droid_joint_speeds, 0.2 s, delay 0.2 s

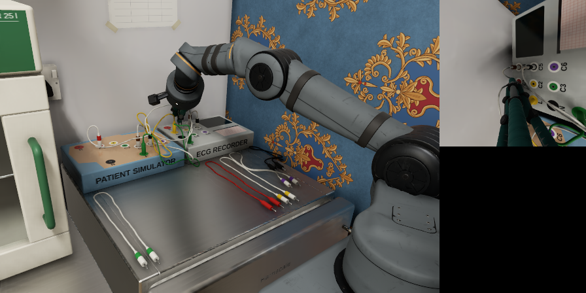R joints 64 -75 65 37 -50 51 71, 824 -129 95, 66 -29 -70, -67 -65 -36, 13. Torso joints 698. Camera -55 392 451, 72 -56 -41, -60 -80 5

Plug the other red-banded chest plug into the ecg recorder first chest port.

[0.01, 0.00, 0.06, -0.02, -0.01, -0.04, 0.04, 1.00, -0.001]
